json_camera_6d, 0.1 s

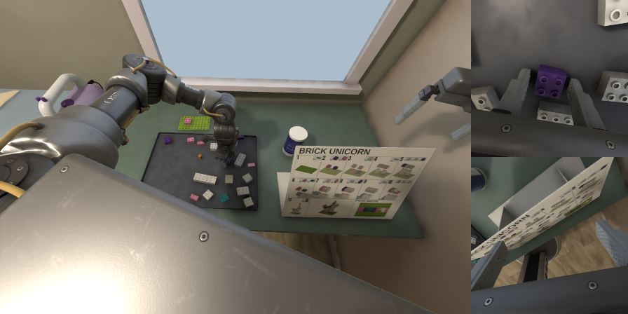R 456 -73 404, 0 52 85, 92 33 -20, 110. L -38 12 778, -1 53 85, 42 -77 48, 47. Head 23 58. Camera 692, 0 -52 -85
{"right": {"position": [0.456, -0.073, 0.404], "rotation": [0.389, -0.784, 0.483, 0.921, 0.332, -0.204], "gripper": 0.110}, "left": {"position": [-0.038, 0.012, 0.778], "rotation": [-0.906, -0.364, 0.217, 0.424, -0.769, 0.479], "gripper": 0.047}, "head": [0.400, 1.019]}

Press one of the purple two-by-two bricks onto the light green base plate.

{"right": {"position": [0.456, -0.073, 0.403], "rotation": [0.389, -0.784, 0.483, 0.921, 0.331, -0.204], "gripper": 0.110}, "left": {"position": [-0.038, 0.014, 0.780], "rotation": [-0.906, -0.364, 0.218, 0.424, -0.770, 0.477], "gripper": 0.027}, "head": [0.399, 1.019]}
